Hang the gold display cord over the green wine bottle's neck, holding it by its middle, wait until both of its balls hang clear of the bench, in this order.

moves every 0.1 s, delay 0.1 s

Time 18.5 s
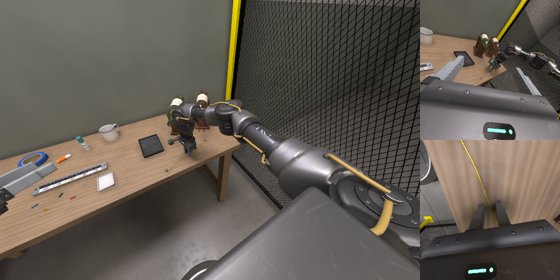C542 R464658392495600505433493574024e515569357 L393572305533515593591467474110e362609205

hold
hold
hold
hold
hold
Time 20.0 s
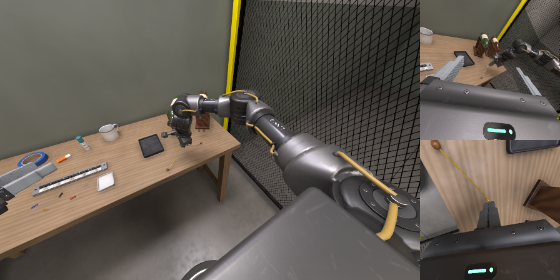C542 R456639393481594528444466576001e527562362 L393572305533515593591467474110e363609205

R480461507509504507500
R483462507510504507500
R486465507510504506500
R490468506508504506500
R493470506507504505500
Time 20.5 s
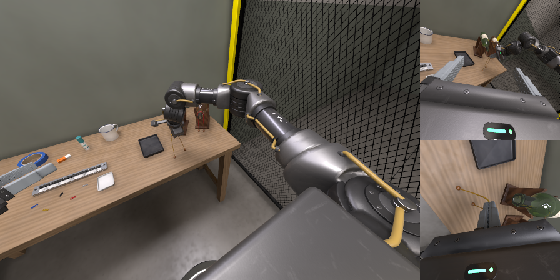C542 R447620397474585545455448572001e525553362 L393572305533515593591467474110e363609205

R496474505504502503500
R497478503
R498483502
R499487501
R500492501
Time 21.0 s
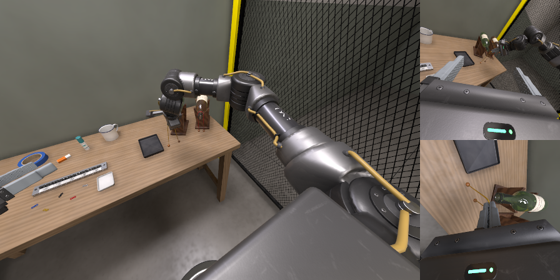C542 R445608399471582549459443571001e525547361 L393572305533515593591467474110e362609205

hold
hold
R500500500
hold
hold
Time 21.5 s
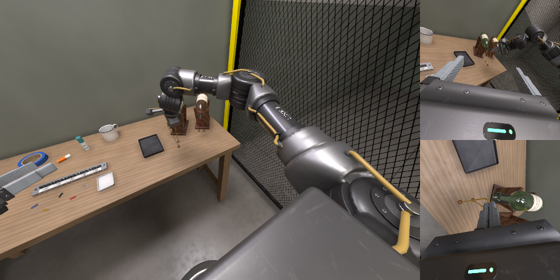C543 R445607399471582549459443571001e525546361 L393572305533515593591467474110e362609205

hold
hold
hold
hold
hold
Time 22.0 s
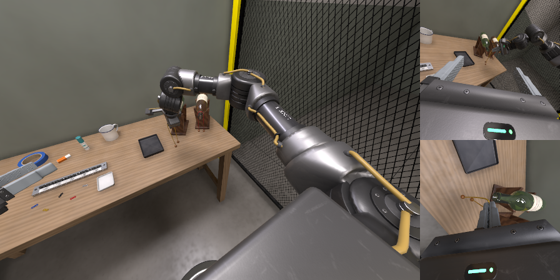C542 R445607399471582549459443571001e525546361 L393572305533515593591467474110e362609205

hold
hold
hold
hold
hold
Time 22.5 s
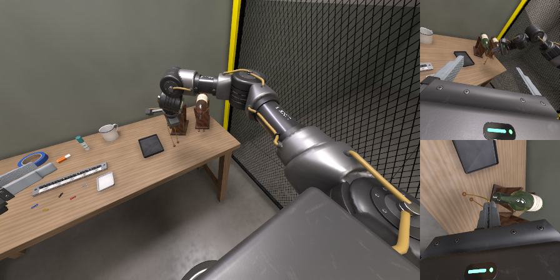C542 R445607399471582549459443571001e525546361 L393572305533515593591467474110e362609205

hold
hold
hold
hold
hold
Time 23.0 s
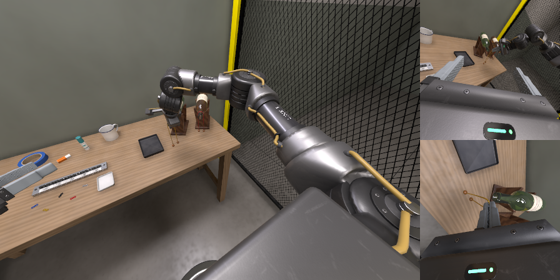C542 R445607399471582549459443571001e525546361 L393572305533515593591467474110e362609205

hold
hold
hold
hold
hold
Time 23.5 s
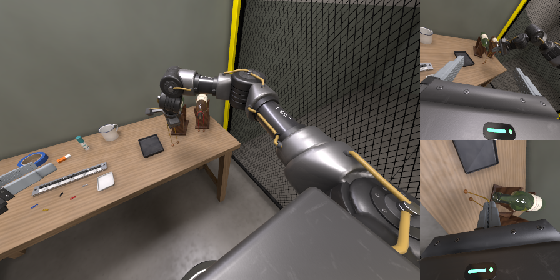C542 R445607399471582549459443571001e525546361 L393572305533515593591467474110e362609205

R497500506500501500500
R494500512500502500500
R493500516
R494501517
R493501518
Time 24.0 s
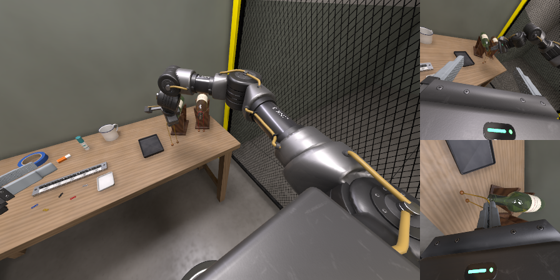C542 R443607404472582550460443572001e522546360 L393572305533515593591467474110e363609205

R490501517501501501500
R491500517501503501500
R494500517501503500500
R500501516500504500500
R503501515500504500500
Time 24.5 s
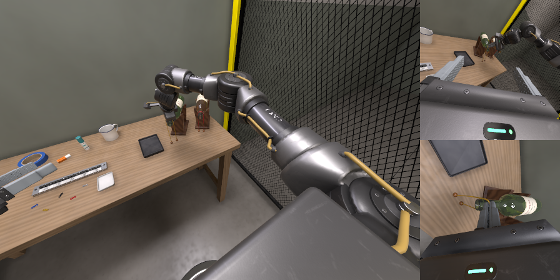C542 R439608413474582551462443573001e515546358 L393572305533515593591467474110e363609205

R505502513500504500500
R505501511500503500500
R503501507500503500500
R501501505
R500501502501501500500
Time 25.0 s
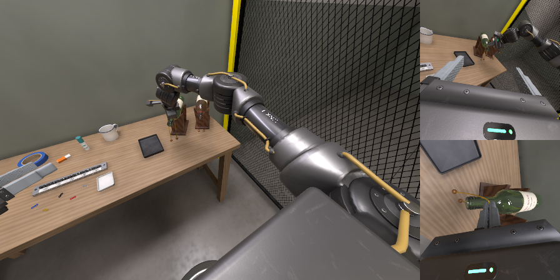C543 R441609418477582552467443575001e512547356 L393572305533515593591467474110e362609205

hold
R500499500
hold
hold
hold
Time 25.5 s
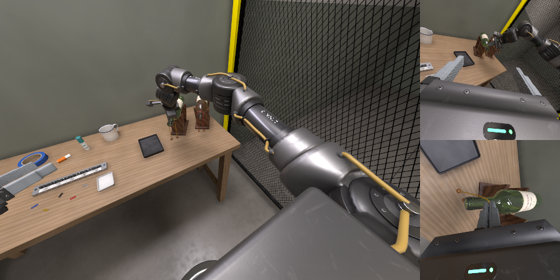C542 R441609419477582553467442575001e511547356 L393572305533515593591467474110e362609205

hold
hold
hold
hold
hold
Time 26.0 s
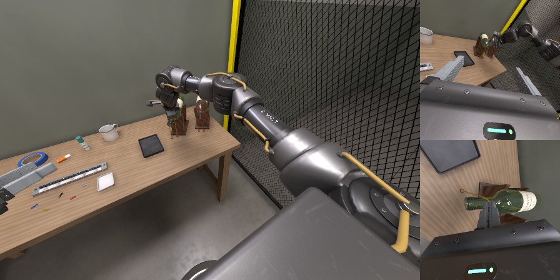C542 R441609419477582553467442575001e511547356 L393572305533515593591467474110e362609205

hold
hold
hold
hold
hold
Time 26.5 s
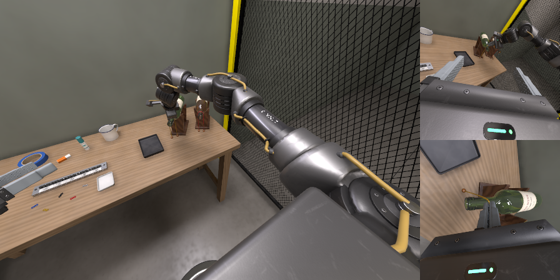C542 R441609419477582553467442575001e511547356 L393572305533515593591467474110e362609205

hold
hold
hold
hold
hold
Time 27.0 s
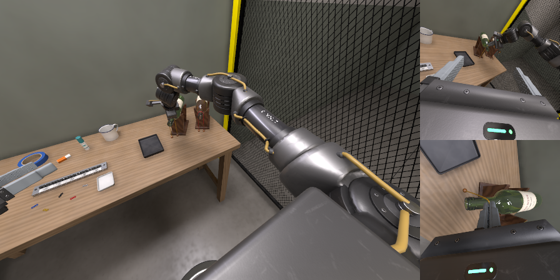C542 R441609419477582553467442575001e511547356 L393572305533515593591467474110e362609205

hold
hold
hold
hold
hold
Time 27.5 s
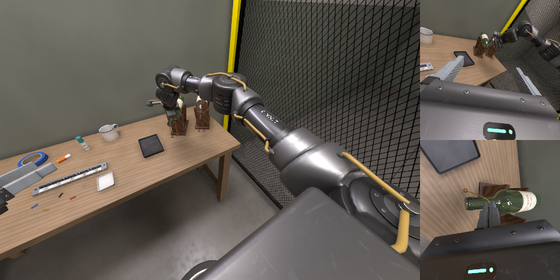C542 R441609419477582553467442575001e511547356 L393572305533515593591467474110e362609205

hold
hold
hold
hold
hold
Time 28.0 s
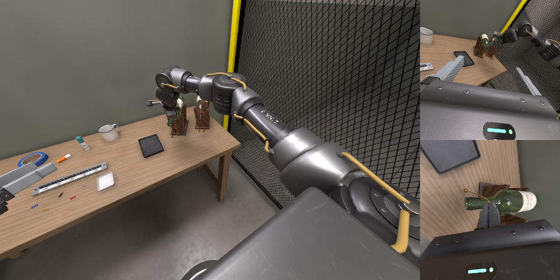C542 R441609419477582553467442575001e511547356 L393572305533515593591467474110e362609205

hold
hold
hold
hold
hold
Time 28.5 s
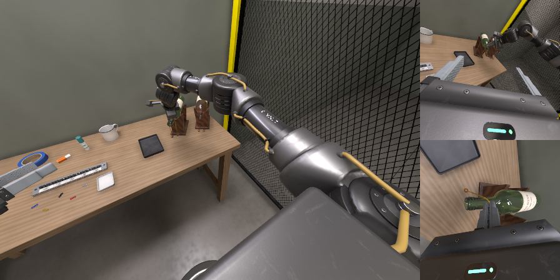C542 R441609419477582553467442575001e511547356 L393572305533515593591467474110e362609205

hold
hold
hold
hold
hold
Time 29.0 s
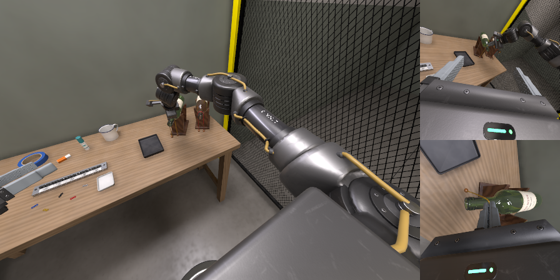C542 R441609419477582553467442575001e511547356 L393572305533515593591467474110e362609205

hold
hold
hold
hold
hold
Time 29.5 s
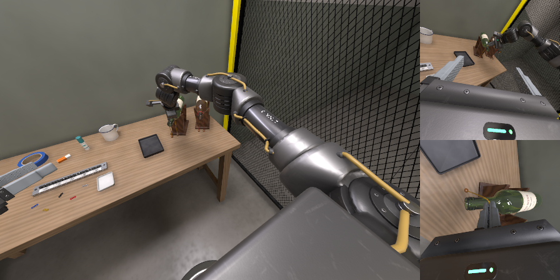C542 R441609419477582553467442575001e511547356 L393572305533515593591467474110e362609205

hold
hold
hold
hold
hold
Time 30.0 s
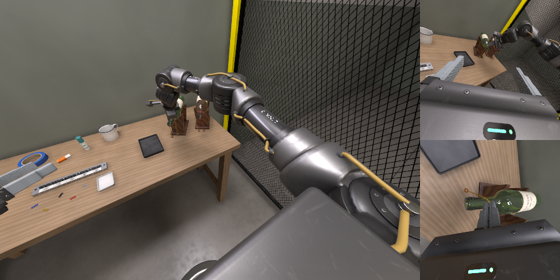C542 R441609419477582553467442575001e511547356 L393572305533515593591467474110e362609205

hold
hold
hold
hold
hold
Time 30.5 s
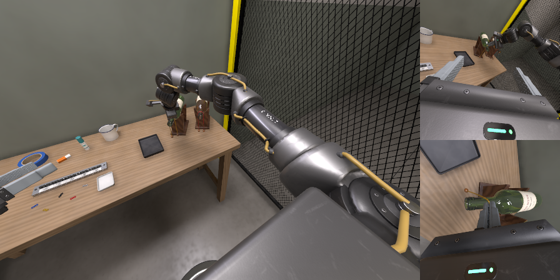C542 R441609419477582553467442575001e511547356 L393572305533515593591467474110e362609205

hold
hold
hold
R500500500500500500514
hold
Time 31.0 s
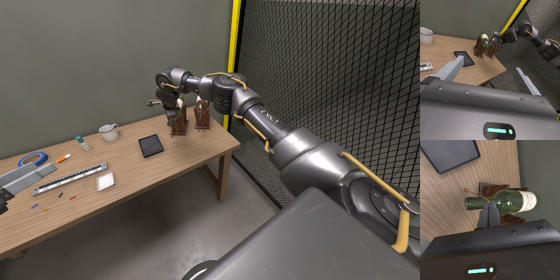C542 R441609419477582553467442575001e511547356 L393572305533515593591467474110e362609205

hold
hold
R501497498500500500506
R503488493
R506477487500500500534
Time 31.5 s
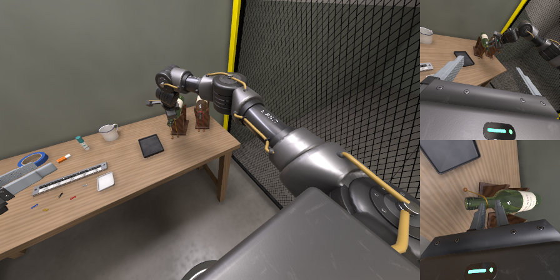C543 R441608418477582553467442575021e511547356 L393572305533515593591467474110e363609205

R509466480
R511458475500500500540e517470502
R512454471499500500540e517459498
R512457471499500500540e515454494
R511464474499501499531e512457490
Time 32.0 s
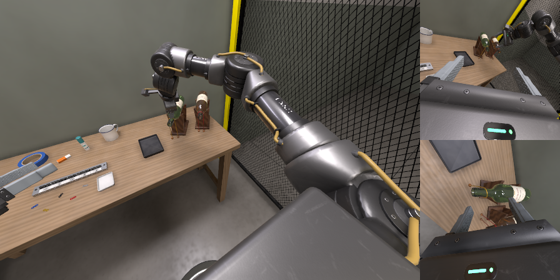C543 R446589407477582553467442575086e519535357 L393572305533515593591467473110e363609205

R509474480e509465490
R505486490
R502496497500500500500
hold
hold
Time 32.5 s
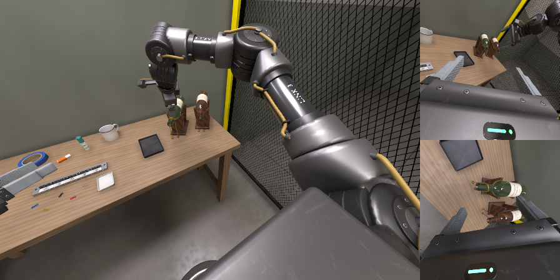C542 R449580400477582553468442575110e523521354 L393572305533515593591467474110e362609205

hold
hold
hold
hold
hold
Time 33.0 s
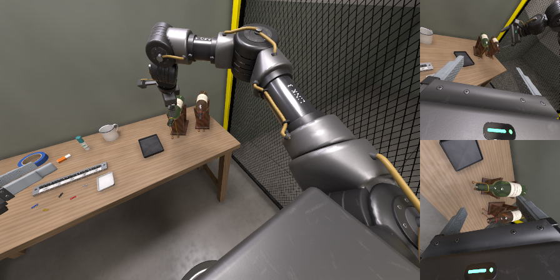C542 R449580400477582553468442575110e523521354 L393572305533515593591467474110e362609205

hold
hold
hold
hold
hold
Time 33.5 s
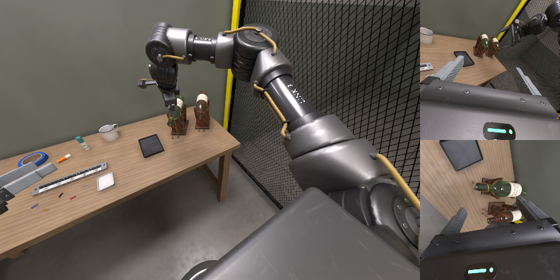C542 R449580400477582553468442575110e523521354 L393572305533515593591467474110e362609205

hold
hold
hold
hold
hold
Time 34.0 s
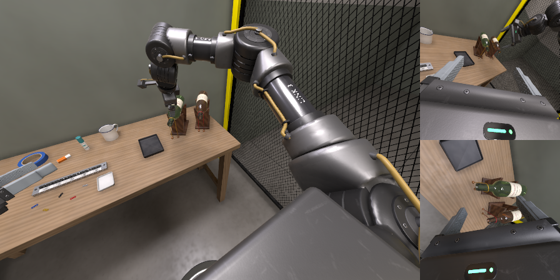C542 R449580400477582553468442575110e523521354 L393572305533515593591467474110e362609205

hold
hold
hold
hold
hold
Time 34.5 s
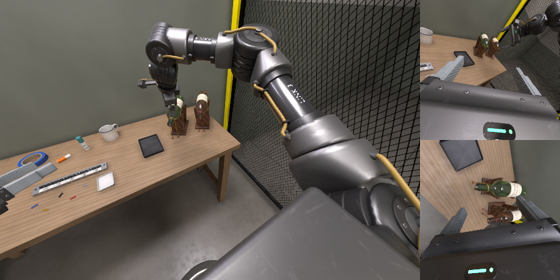C542 R449580400477582553468442575110e523521354 L393572305533515593591467474110e362609205

hold
hold
hold
hold
